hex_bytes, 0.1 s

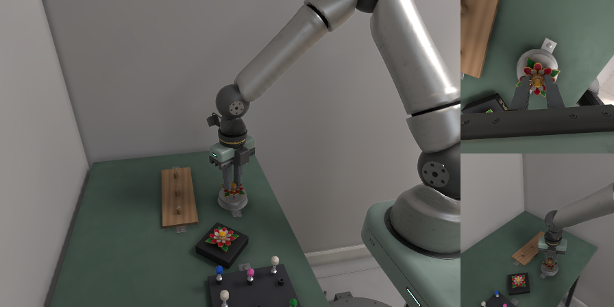R 7 498 662, 0 100 0, 76 0 65, 22. Camera 566, 0 53 85, 100 0 0

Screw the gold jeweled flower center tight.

800800800800800800EAC
